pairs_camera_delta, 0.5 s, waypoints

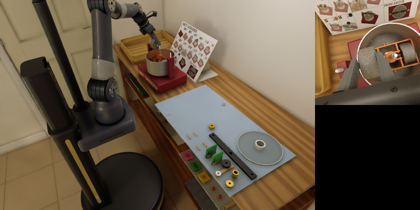R -17 -423 1360, 49 47 73, 51 53 -68, 34. Base. Camera 841, -7 -76 -65

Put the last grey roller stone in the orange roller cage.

position x=+4 y=+38 z=+32 grip=-34 | base forward=+0 left=+0 turn_left=+0.0
